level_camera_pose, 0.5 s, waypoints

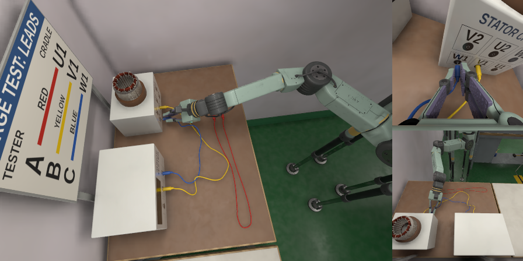R -152 753 416, -78 61 13, -11 -34 93, 12. Base. Camera 1660, -5 91 42, 100 5 0
R462688354422561513489466593012 B500500500

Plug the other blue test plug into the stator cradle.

R459688353422561513489466593000 B501500500
